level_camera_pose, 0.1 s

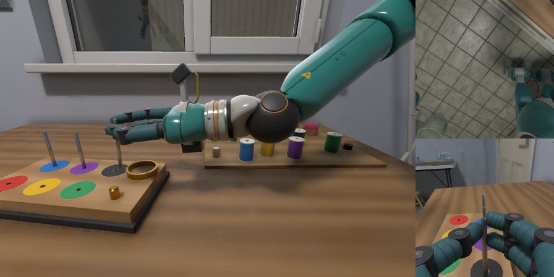R -143 85 284, -98 11 15, 14 -2 99, 0, tips 0 -10 145, 12 8 145, -12 8 146. L -467 -287 -78, 0 100 0, 83 0 56, 126, tips 0 75 145, 12 -74 147, -12 -74 147. Base. Head -34 20. Camera 193, 0 34 94, 100 0 0
R464521321402511515514498599000t500500500i500500500m500500500 L383428230500600500583500556126t500500500i500500500m500500500 B500500500 E500500

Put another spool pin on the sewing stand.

R462522322402513515514497599000t500510496i500492496m500491496
